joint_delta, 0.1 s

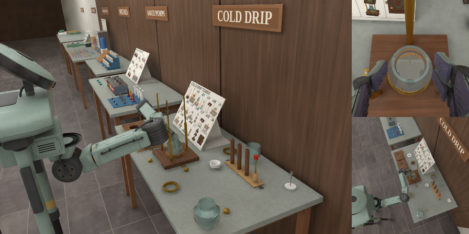R joints 16 103 -91 102 -112 84 89, 778 288 140, 57 -1 -82, -1 -100 0, 68. Torso joints 600. Base. Camera 251 -1097 854, 35 86 -38, 91 -40 -7

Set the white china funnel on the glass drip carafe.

R504512515514514514505500 B500500500
